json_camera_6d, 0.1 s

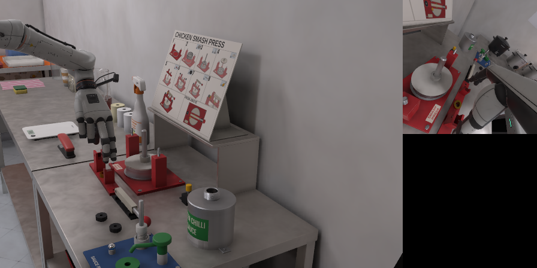R -324 45 1395, -2 94 33, 46 30 -83, 136, tips 21 -16 175, 34 149 177, 9 149 178, -14 57 94, -30 55 84. Base. Camera 615, 2 -95 -33
{"arm": {"position": [-0.324, 0.045, 1.395], "rotation": [0.886, -0.134, 0.443, 0.462, 0.300, -0.834], "gripper": 0.136, "thumb": [0.021, -0.016, 0.175], "index": [0.034, 0.149, 0.177], "middle": [0.009, 0.149, 0.178], "ring": [-0.014, 0.057, 0.094], "little": [-0.030, 0.055, 0.084]}, "base": [0.000, 0.000, 0.000]}

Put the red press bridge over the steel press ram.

{"arm": {"position": [-0.324, 0.049, 1.396], "rotation": [0.886, -0.134, 0.443, 0.462, 0.300, -0.834], "gripper": 0.136, "thumb": [0.021, -0.016, 0.175], "index": [0.034, 0.149, 0.177], "middle": [0.009, 0.149, 0.178], "ring": [-0.014, 0.057, 0.094], "little": [-0.030, 0.055, 0.084]}, "base": [0.000, 0.000, 0.000]}
